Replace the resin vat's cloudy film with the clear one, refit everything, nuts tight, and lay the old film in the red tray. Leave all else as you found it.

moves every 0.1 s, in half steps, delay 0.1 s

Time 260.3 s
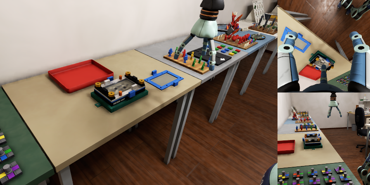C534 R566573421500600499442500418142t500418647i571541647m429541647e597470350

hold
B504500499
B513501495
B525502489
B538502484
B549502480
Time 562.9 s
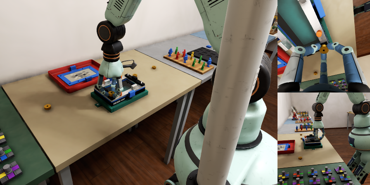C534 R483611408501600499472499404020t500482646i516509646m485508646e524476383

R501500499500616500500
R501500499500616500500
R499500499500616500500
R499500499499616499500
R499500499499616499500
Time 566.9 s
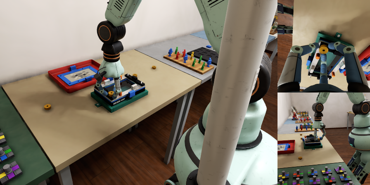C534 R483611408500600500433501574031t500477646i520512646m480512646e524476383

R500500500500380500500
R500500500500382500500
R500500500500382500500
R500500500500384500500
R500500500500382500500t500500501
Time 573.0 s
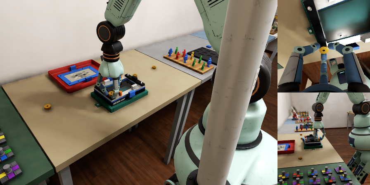C534 R483612408501600500600499507027t500479647i519511647m482511647e524476383

R500500500499382501500t500499500
R500500500499384501500i500499500
R500500500500380500500
R500500500500382500500
R499502501500382500500
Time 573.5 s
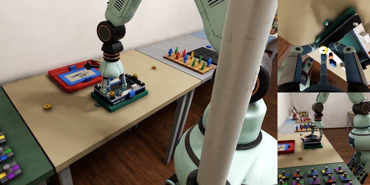C534 R483612408501600499538500593031t500476647i520512647m480512647e524476383

R499502501500384500500
R500500500500384500500
R501500499500382500500
R500500500500382500500
R500500500500382500500
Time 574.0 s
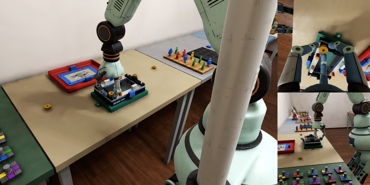C534 R483612408501600499433501574031t500476647i520511647m480512647e524476383

R500500500500382500500
R500500500500384500500
R500500500500384500500
R499500499500382500500
R499500499500384500500
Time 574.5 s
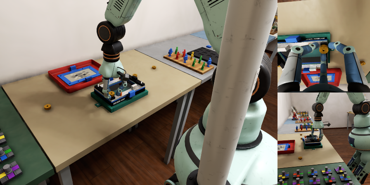C534 R483612408501600499404501471031t500476647i520511647m480510646e524476383

R500500500500382500500
R501500501500384500500
R500500500500382500500
R500500500500382500500
R500500500500384500500
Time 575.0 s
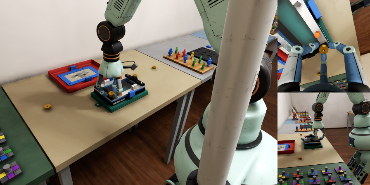C534 R483612408501600499484499401031t500476647i520511647m480511646e524476383

R500500500500382500500
R500500500501392501500
R500500500500432500500
hold
R500500500500496500500
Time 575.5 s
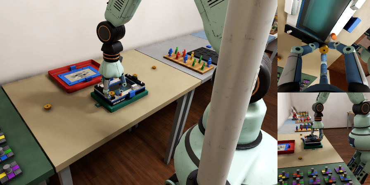C534 R483612408501600500572499430031t500476647i520511647m480511646e524476383

hold
hold
R500500500500502500500t500506499i495498500m504498500
R500502500499504501500
Rt500506500i495497500m504498500
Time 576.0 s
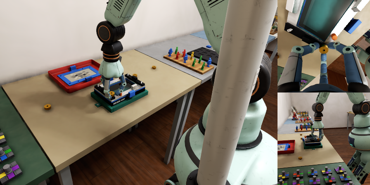C534 R483612408501600499573499431027t500479647i518511647m481511647e524476383

R500500500500504500500t500499500i495497500m504498500
Rt500499500i499500500m504498500
R500500500500510500500t500504498i495497497m503498498
R500500500500552500500t500509497i490494495m508495496
R500500500500594500500t500512496i486493493m512493494
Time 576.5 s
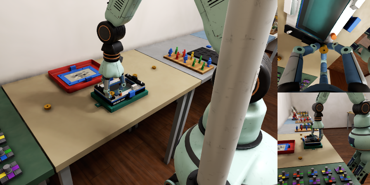C534 R483612408501600499565499424022t500481647i516509647m484509647e524476383

R500500500500614500500t500509496i488494494m510494494
R500500500500618500500t500510496i486494493m511493494
R500500500500618500500t500510495i485494492m512492493
R499500499499618499500t500511495i484494492m513491493
R499500499499616499500
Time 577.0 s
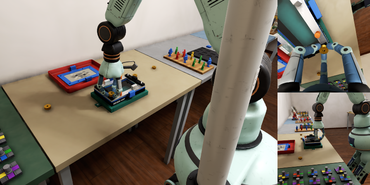C534 R483612408500600500464500407020t500482646i516508647m485510646e524476383

R500500500500618500500
R500500500500616500500
R500500500500618500500
R499500501500618500500
R499500501500618500500
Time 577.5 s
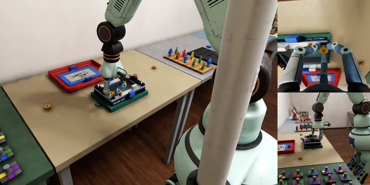C534 R483612408501600500400501491020t500482646i516508647m485509646e524476383

R500500500500618500500
R500500500500616500500i484495492
R499500501500616500500
R499500501500616500500
R500500500500620500500
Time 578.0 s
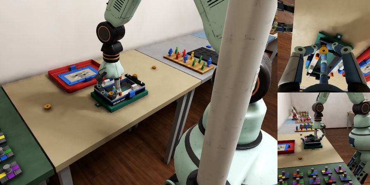C534 R483612408501600500448501586019t500482646i515508646m485509646e524476383

R500500500500618500500
R500500500500616500500
R500500500500618500500i484496493m512492493
R500500500500618500500
R500500500500618500500
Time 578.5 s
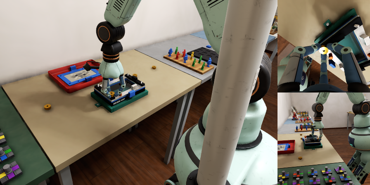C534 R483612408501600499555500583020t500482646i515509647m484509646e524476383

R501500501500616500500m514491492
R503500500500618500500
R501500499500616500500i485494493m514492493
R501500499500610500500
R501500499500566500500
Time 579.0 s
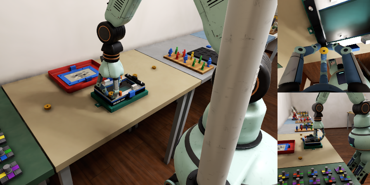C534 R483612408500600499599499489020t500483646i515510647m484509646e524476383

R501500499500524500500
hold
hold
Rt500508497i489496495m511494495
R500498497500488500500t500503499i496499499m504498499
R500498497500446500500t500499500i501501500m499500500
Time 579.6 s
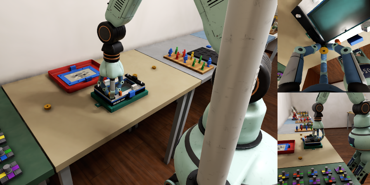C534 R483612408500600499595500469020t500482646i515509647m484509646e524476383

R500500500501404499500t500497500i502501500m497502500
R500500500501384499500t500496499i504502499m496503499
R500500500500380500500
R500500500499382501500m499501500
R500500500500384500500t500499500i502500500
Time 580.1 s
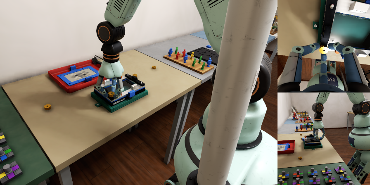C534 R483612408501600500587499550029t500478646i518512647m480511646e524476383

R500500500500382500500
R500500500500380500500
R499500501500382500500
R499502501500382500500i502500501
R500502500500380500500
